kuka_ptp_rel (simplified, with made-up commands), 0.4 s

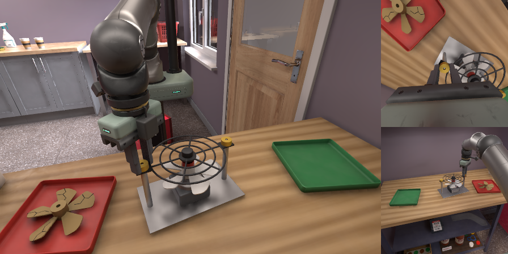R joints 0 61 -19 46 17 75 124, 740 -80 988, 0 1 -100, -68 74 0, 25. Torso joints 561. Base. Camera 1082 -63 1258, -84 22 -50, 27 96 -3

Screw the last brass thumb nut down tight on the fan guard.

PTP_REL {A1 -1.16, A2 0.40, A3 -3.18, A4 -0.12, A5 2.87, A6 0.34, A7 18.94}
GRIP(39.7)
